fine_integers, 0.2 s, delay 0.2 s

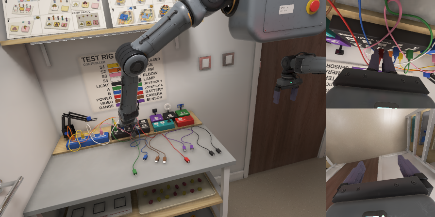R 175 -260 961, 0 0 -100, 0 100 0, 94. L 369 612 882, 78 2 -62, -3 100 0, 15. Base. Camera -687 553 1431, 90 -13 -41, -19 -98 -10
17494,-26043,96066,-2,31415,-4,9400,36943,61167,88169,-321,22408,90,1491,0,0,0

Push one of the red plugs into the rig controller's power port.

17473,-26036,96044,1,31416,-1,9400,37041,61185,87735,-325,22407,89,0,3,12,0
